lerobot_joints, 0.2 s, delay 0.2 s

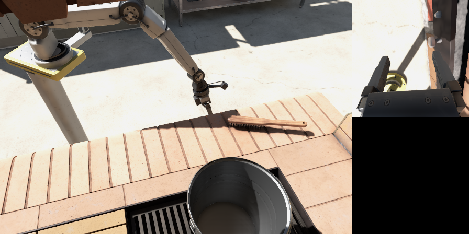R joints -26 79 68 -28 17 13, 646 237 66, 34 2 -94, 60 -78 20, 68. Camera 868 -499 879, -31 59 -75, 90 44 -2
{"j1.pos": -26.4, "j2.pos": 78.7, "j3.pos": 68.3, "j4.pos": -28.3, "j5.pos": 16.6, "j6.pos": 13.2, "grip.pos": 100}

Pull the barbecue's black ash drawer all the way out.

{"j1.pos": -24.5, "j2.pos": 84.4, "j3.pos": 60.5, "j4.pos": -23.8, "j5.pos": 18.0, "j6.pos": 6.9, "grip.pos": 100}
